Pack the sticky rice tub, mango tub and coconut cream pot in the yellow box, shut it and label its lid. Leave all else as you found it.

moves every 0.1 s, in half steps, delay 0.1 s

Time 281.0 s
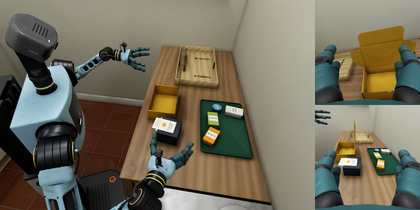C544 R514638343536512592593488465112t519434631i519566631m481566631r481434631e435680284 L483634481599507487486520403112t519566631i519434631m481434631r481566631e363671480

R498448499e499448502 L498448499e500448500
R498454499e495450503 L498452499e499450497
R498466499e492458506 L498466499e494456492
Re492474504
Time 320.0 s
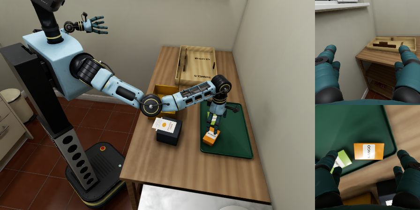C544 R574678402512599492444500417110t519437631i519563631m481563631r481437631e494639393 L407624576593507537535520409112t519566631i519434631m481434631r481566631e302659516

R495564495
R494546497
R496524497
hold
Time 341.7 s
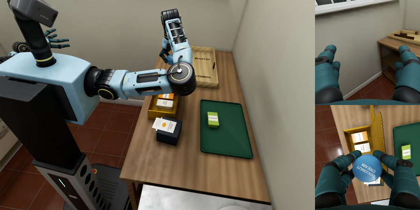C544 R516626463510597521595497469020t519482630i519518630m481524631r481476631e522597380 L352624524563507577575520437112t519566631i519434631m481434631r481566631e290658420

R448616472498486506500e499688523
R468624466496490505500m500486496e481662492
R484630456496492505500e466622454
R493630452496492502500e461584431
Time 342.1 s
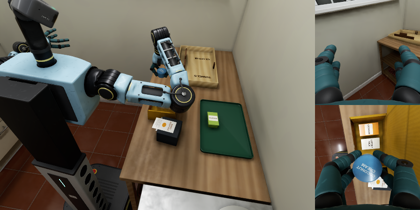C544 R506645459506598520597499477020t519482630i519518630m481524631r481476631e523626383 L353624524563507577575520437112t519566631i519434631m481434631r481566631e290659421

R497628453497490500500e459560424
R500620459497490500500t499503499i501495498e458548432
R502602466497492500500i501495498
R502578473497494500500i501495498m501486496r501514496
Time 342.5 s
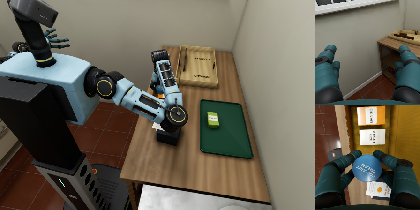C544 R505667452503598519598500482020t519482630i519518630m481524631r481476631e516639371 L352624523563507577575520437112t519566631i519434631m481434631r481566631e290659421

R500550482m501486496
R499526489i501495499m501486496
Ri501495499m501486496
Rt500501500i501499500m501490497r501510497
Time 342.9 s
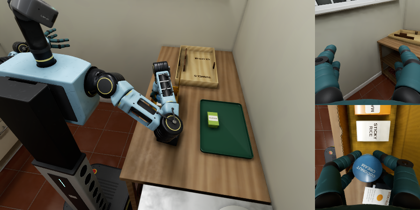C544 R505678448503598517599500485020t518482630i519518630m481524631r481476631e511643365 L353624523563507577575520437112t519566631i519434631m481434631r481566631e290659421

Ri501499500m501490497r501510497
Rm501489497r501512497
Rm501488496
R503504500
R507512501
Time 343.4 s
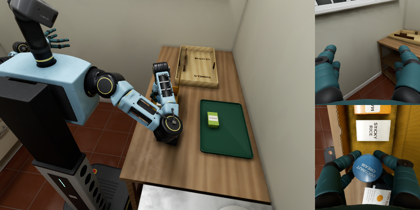C544 R505679448503598517599500485021t519481631i519519630m481524631r481475631e511643365 L352624523563507577575520437112t519566631i519434631m481434631r481566631e290659421

R512530502
R514546501
R514562501
R510572500t500502499i501496499m501487496r501513496
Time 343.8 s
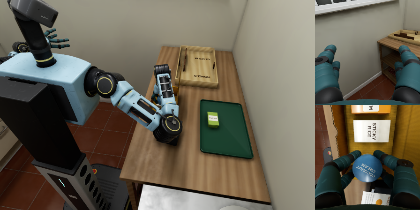C544 R507683449502598517599500485021t519481631i519519630m481524631r481475631e510644364 L352624523563507577575520437112t519566631i519434631m481434631r481566631e290659421

R504576498t500503499i501495498m501485496r501515495e495502493
R501574498t500504499i501494498m501484495r501516495e497500495
R500562497m501485495r501515495e495502496
R500548497500500500500m501486496e496506499
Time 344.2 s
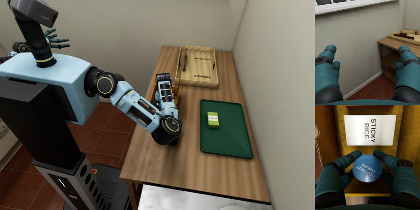C544 R508696449502599517599500485020t519482630i519518630m481524631r481476631e509645363 L352624523563507577575520437112t519566631i519434631m481434631r481566631e290659421

R497532497
R498518499
R498508499t500501499i501497499m501488496r501512496
Rt500501500i500499500m500492498r500508498
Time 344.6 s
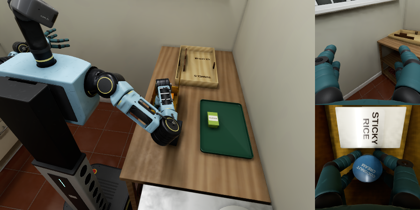C544 R508703449502599517599500485020t519482630i519518630m481524631r481476631e509646363 L352624523563507577575520437112t519566631i519434631m481434631r481566631e290659421

R498498499t500501500m500497500r500503500
R498496499t500499500i500501500m500501500r500499500
Rt500497500i500503500m500503500r500497500
R500496497t500495500i500505500m500505500r500496500
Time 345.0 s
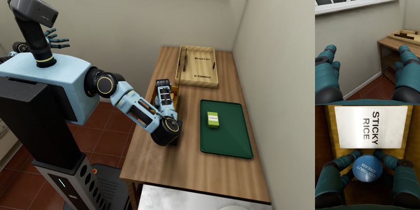C544 R508703449502599517599500485022t519481630i519519630m481525631r481474631e509646363 L352624523563507577575520437112t519566631i519434631m481434631r481566631e290659421

Rt500486500i500515500m500512500r500488500
Ri500513500m500510500r500490500
Rt500491500i500509500m500504500r500495500
Rr500501500
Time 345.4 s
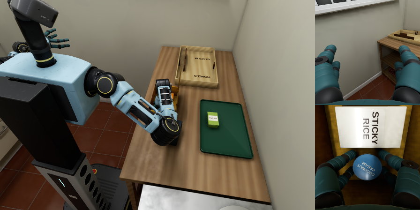C544 R508703449502599517599500485045t519469631i519530631m481535631r481465631e509646363 L352624523563507577575520437112t519566631i519434631m481434631r481566631e290659421

R500494500m500498500r500502500
R498486499
R498470499
R498452499
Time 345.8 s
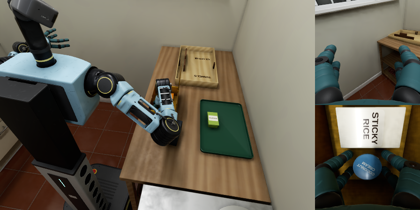C544 R508702449502599517599500485051t519466631i519533631m481535631r481466631e509646363 L352624523563507577575520437112t519566631i519434631m481434631r481566631e290659421

R498430499
R496408499
R490396500t500502500i500498500m500497500r500503500
R483394502t500505500i500492499m500492499r500508499
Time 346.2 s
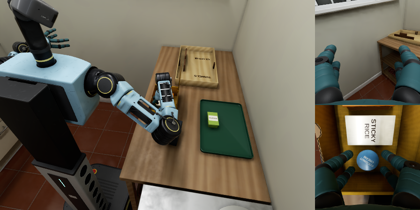C544 R508691449502598517599500485051t519466631i519533631m481534631r481466631e510645363 L352624523563507577575520437112t519566631i519434631m481434631r481566631e290659421

R479406501t500501500i500498500m500498500r500502500e524478525
R476424501t500505500i500493500m500493499r500507499
R480450502t500501501i500501501m500500501r500500501
R487474500m500501500r500499500
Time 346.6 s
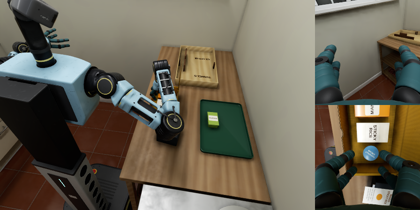C544 R505675449503598517599500485043t519469631i519529630m481529631r481471631e513642367 L352624523563507577575520437112t519566631i519434631m481434631r481566631e290659421

Rt500499500
Rr500499500
hold
hold
hold
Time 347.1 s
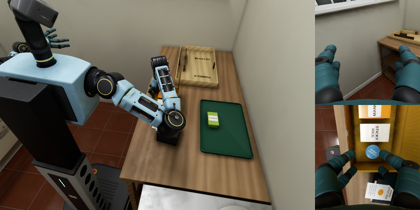C544 R503672450502599517599500485044t519470631i519530631m481530631r481470631e514641368 L352624523563507577575520437112t519566631i519434631m481434631r481566631e290659421

B501502496
B501505490
B502508483
B503512476
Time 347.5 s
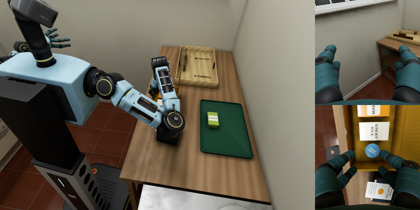C544 R504672448503599517599500483044t519470631i519530631m481530631r481470631e513641367 L354624525565507576574520436112t519566631i519434631m481434631r481566631e290659423

B504516469
B505519462
B506521456
B507524450
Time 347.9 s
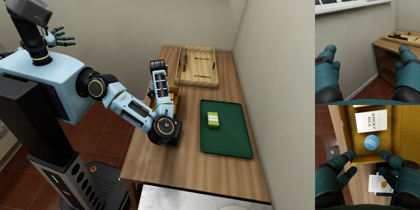C544 R502672440504599517596500473044t519470631i519530631m481530631r481470631e505641360 L362624532572507569567520428112t519566631i519434631m481434631r481566631e288659435

B508527445
B509529440
R497498501 B510531435
B510534430
